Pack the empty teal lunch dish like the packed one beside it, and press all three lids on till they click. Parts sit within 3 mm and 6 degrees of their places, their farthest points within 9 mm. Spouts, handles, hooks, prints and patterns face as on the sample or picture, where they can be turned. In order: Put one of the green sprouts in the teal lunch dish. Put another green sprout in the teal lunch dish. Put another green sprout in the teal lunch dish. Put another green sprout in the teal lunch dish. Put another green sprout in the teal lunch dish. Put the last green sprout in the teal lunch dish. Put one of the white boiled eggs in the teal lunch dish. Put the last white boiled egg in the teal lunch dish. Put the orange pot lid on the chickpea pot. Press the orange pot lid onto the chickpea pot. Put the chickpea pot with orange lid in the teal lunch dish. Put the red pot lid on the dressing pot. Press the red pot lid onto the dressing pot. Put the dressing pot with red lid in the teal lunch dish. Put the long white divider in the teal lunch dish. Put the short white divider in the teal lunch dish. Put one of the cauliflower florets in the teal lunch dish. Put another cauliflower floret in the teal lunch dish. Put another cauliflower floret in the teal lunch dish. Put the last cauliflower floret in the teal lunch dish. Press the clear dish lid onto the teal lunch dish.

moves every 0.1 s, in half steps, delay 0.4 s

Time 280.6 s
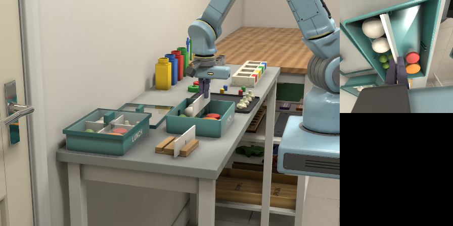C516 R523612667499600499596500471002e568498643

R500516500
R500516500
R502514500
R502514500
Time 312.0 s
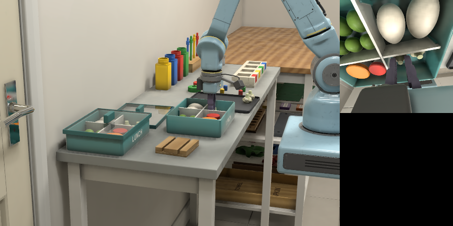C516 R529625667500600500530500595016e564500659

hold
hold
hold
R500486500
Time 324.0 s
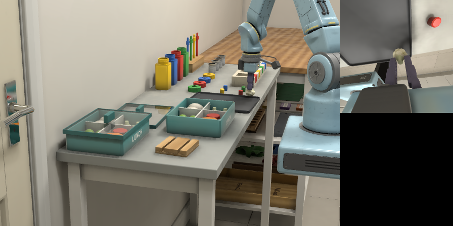C516 R568615733500600500530500595016e592497692

R453500393
R453500393
R453500391
R452500389
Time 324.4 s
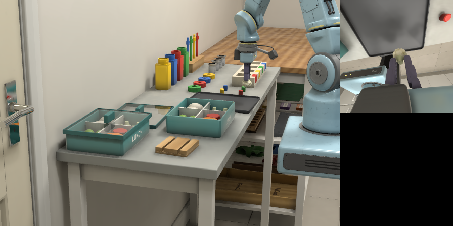C516 R561610717500600500530500595016e591493679

R453500391
R453500393
R456500399
R463500412
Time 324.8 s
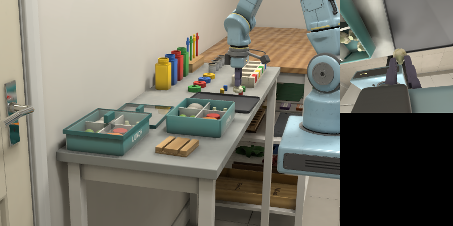C516 R549610691500600501530500595016e588491668

R473500438
R485500466
R494500489
hold
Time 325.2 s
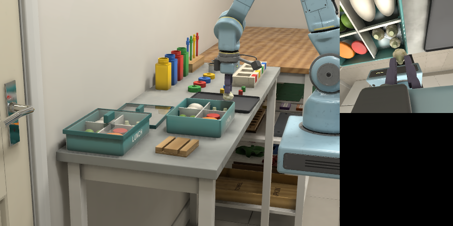C516 R541610671500600501530499595016e584491660

hold
hold
R500508500
R500516500500500498500
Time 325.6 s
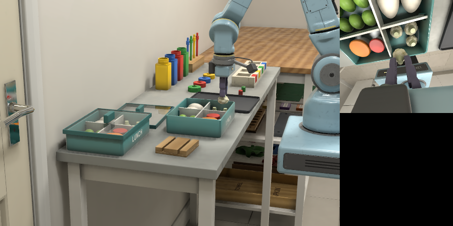C516 R537610665500600500530500595016e583491658

R500530500
R500544500
R500552500
R500548500
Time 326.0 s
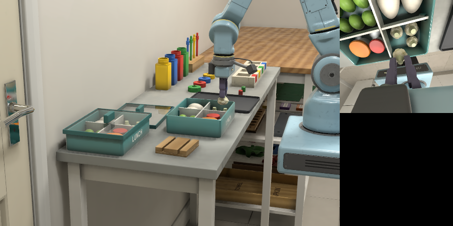C516 R537613665501600500530500595016e581492659

R502536500
R500520500
R500508500
R500502500500500500505
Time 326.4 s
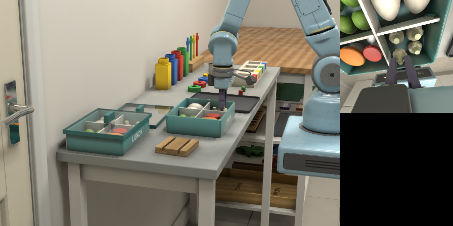C516 R537622665501600500530500596016e570497661

hold
hold
hold
hold
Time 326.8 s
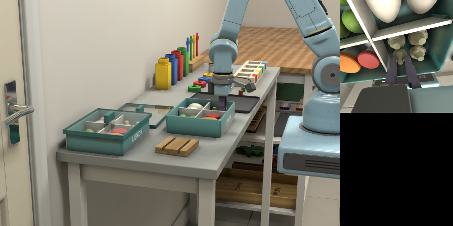C516 R538625665501600500530500595019e567498661

hold
R500488500
R498476500
R490464502500504502500
R478460505500510500500
R454472514500526500500
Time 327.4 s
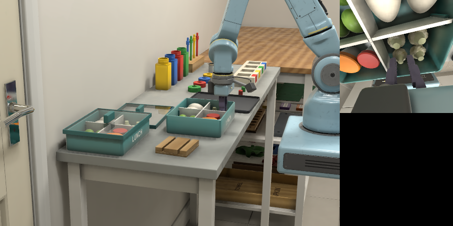C516 R538625665501600500530500595021e569498661

R427492524500542500505
R408502528500556500500
R400500531500566500500
R396500532500570500500
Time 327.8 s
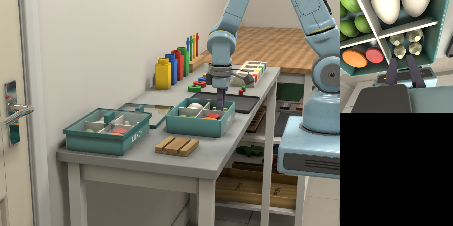C516 R534617665500600500536500593021e573495660

R394502532500570500500
R396502532500568500500
R396500532500570500500
R398502532500568500500
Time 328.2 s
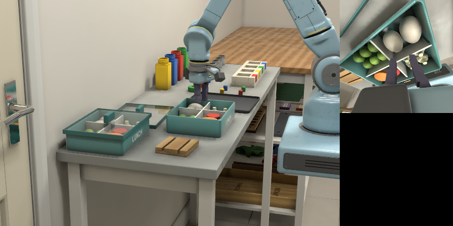C516 R514616672500600500572500569026e561502659

R398502532500568502500
R406502530500562502500
R417504526500554502500
R446510517500536500500
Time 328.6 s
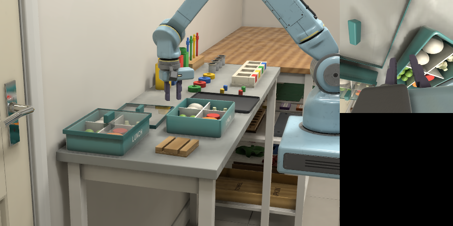C516 R489616680501600500599499517026e547513658

R473514510500518500500
R491514504500508502500
R496516503
R500512502
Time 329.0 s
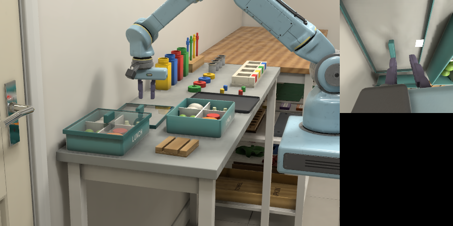C516 R472617685500600500598500479026e536525657

R500508500
R500504500
R500502500
hold
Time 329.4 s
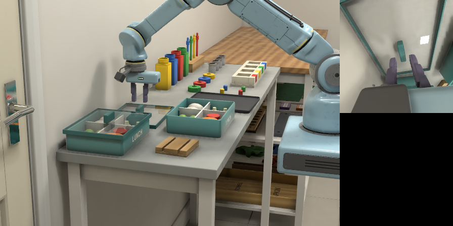C516 R470621686500600500597500474026e534527657

hold
R502512500
R504524499
R504536499
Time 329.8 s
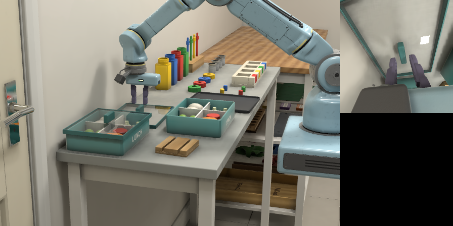C516 R470621686500600500597500474026e534527657

R504538499
R505526497
R507510496
hold
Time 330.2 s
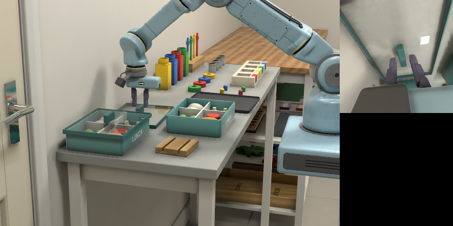C516 R471627686500600500597500474026e532529657

R502500500
R502500500500498498484
hold
R500500500500500500500
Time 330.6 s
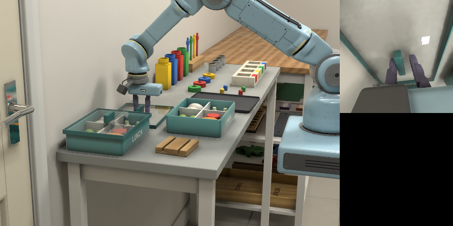C516 R472629685500600500597500474026e532530657

hold
hold
hold
R500500500500500500496
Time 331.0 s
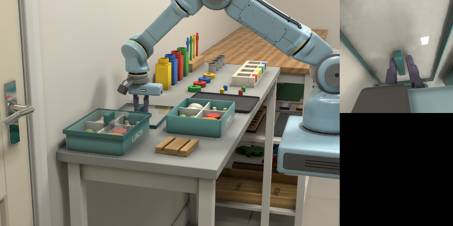C516 R472629685500600500597500475013e532530657

R500500500500500500505
hold
hold
R500490500
R500478500
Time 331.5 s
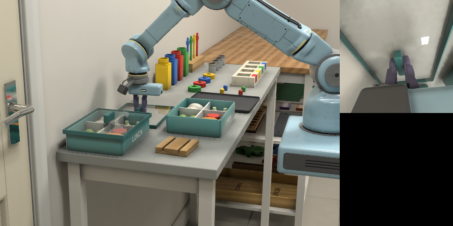C516 R472629685500600500597500475013e532530657

R500454500
R505434497
R524430489
R545440480
R569462467500502500500
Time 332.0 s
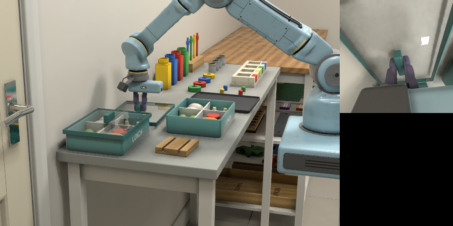C516 R472624685500600500597500475013e534527657

R587486459
R596496453500502500500
R599498455500504498500
R599500455
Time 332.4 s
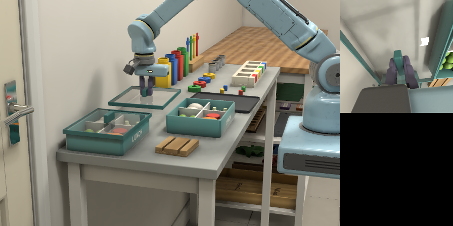C516 R482612681500600500597500474013e543515653

R599500455500502498500
R591500456
R576502464500502500500
R550502477
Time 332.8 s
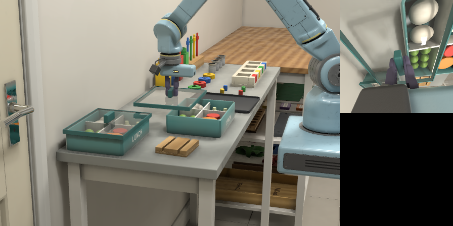C516 R505612670500600500596500472013e557504648

R526500488
R509500496
hold
R500500500
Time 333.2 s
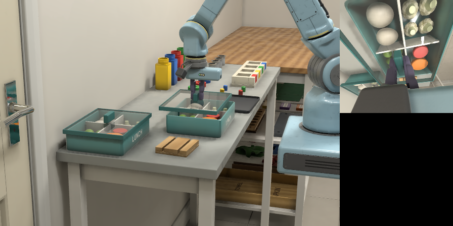C516 R519612663499600500596501471013e567498645

hold
hold
hold
R504500501495500507500
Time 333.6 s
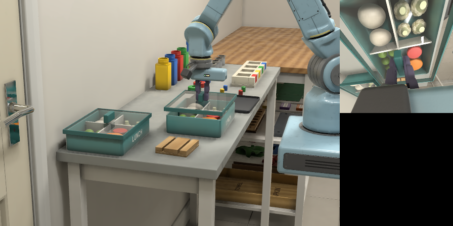C516 R520612662500600500596500471013e568497644

R509500504494500511500
R507506505498500509500
R500512500
R495510497
R491502496
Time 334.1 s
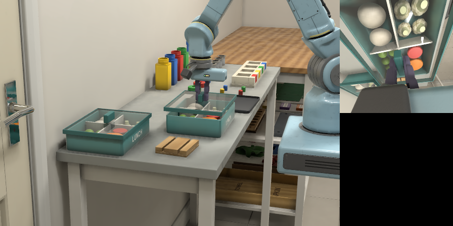C516 R521613663495600497596504471013e570496647

R493504495500500498500
R498508498501500496500
R498510500503500493500
R500512500503500493500
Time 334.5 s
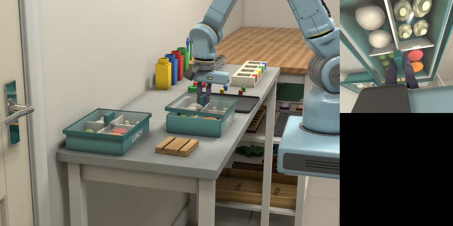C516 R521614663494600497596505471013e568497647

R500518500
R500520502502500498500
R500520500
R500524500
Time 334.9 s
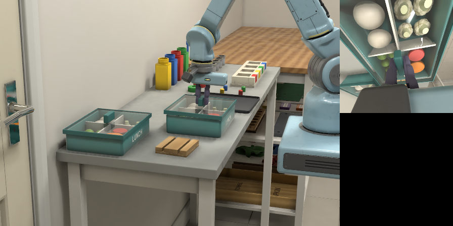C516 R520617662499600498596501471013e565499645

hold
hold
R500516500
R500510500
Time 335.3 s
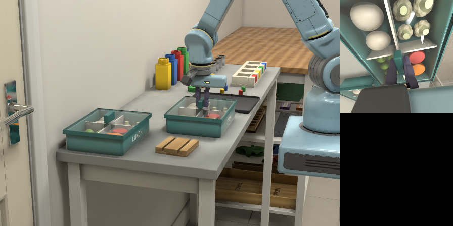C516 R520618662499600499596500471014e563500645

R500504500
R500498502
R500496502
hold
hold
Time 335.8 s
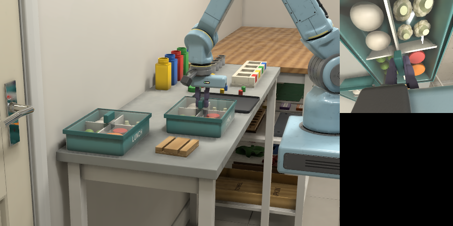C516 R520618662500600499596500471013e564500645

hold
R500500500500500500512
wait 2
R500500500
R500498500
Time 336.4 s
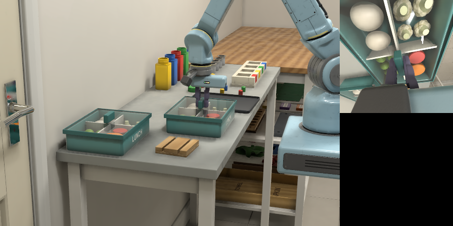C516 R520618662499600499596500471014e564500645

R498492500
R496480501
R496456501
R500430500
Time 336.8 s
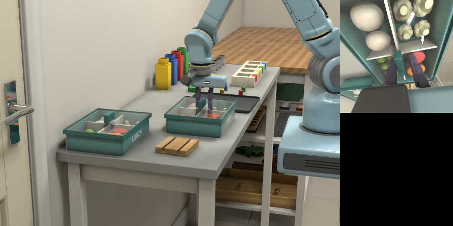C516 R520618662500600499596500471025e564500645

R511414496
R527408492
R548412486
R560420483
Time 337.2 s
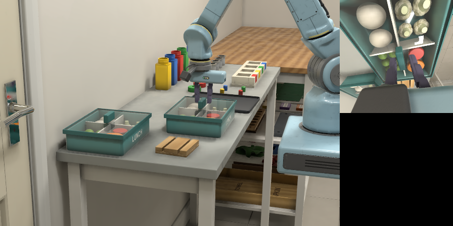C516 R520608663499600499596500471025e571496644

R544446487
R519472494
hold
R502498500
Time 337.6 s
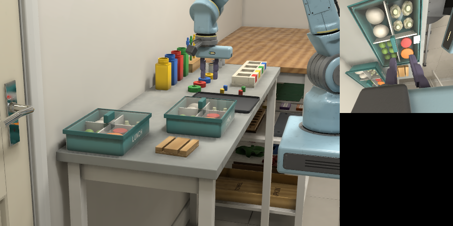C516 R527591660499600499596500471025e593488647

hold
hold
hold
hold
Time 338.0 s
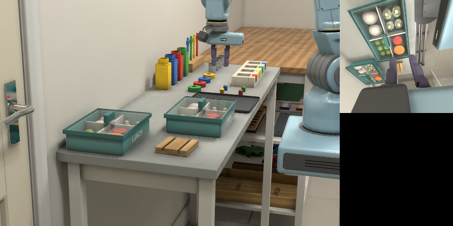C516 R532585659499600499596500470025e598487648

hold
hold
hold
hold
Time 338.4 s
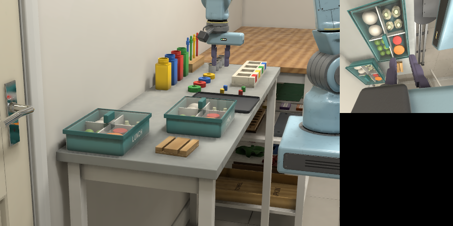C516 R532585659500600499596500470025e597487648

hold
hold
hold
hold
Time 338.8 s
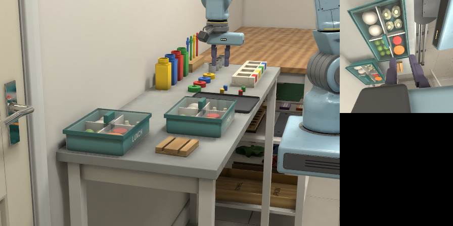C516 R532585659500600499596500470025e597487648

done
